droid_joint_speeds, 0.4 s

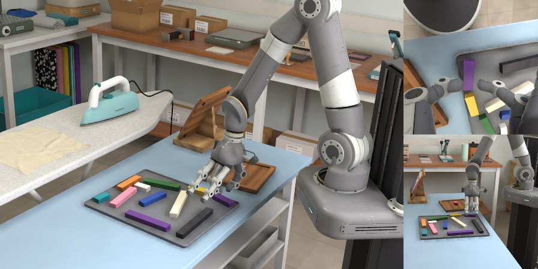R joints 53 16 12 139 4 29 -98, 349 -208 824, 11 8 -99, 77 62 14, 25, tips 0 -25 158, 30 125 157, 0 23 160, -30 125 157. Torso joints 686. Base. Camera 654 1381 1698, -13 -91 -39, -99 12 5

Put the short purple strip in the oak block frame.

[-0.01, 0.10, 0.00, 0.00, 0.03, -0.12, 0.02, 0.84, 0.000, 0.000, 0.000, 0.000, 0.000, 0.000, 0.000, 0.000, 0.000, 0.000, 0.000, 0.000, 0.000, 0.000, 0.000, 0.000]
